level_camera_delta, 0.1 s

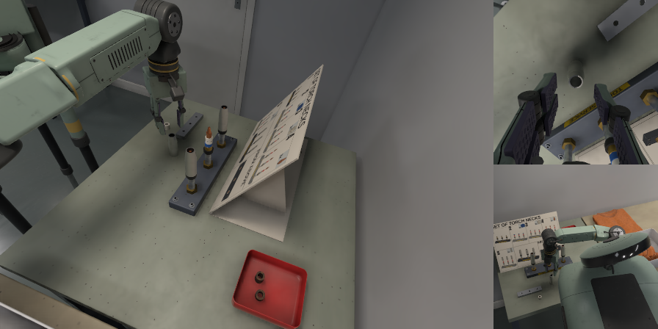R -150 410 529, 0 100 0, 84 0 54, 42. Base. Camera 526, 10 71 70, 99 -14 0

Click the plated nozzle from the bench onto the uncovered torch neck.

R500506500500500500500 B500500500
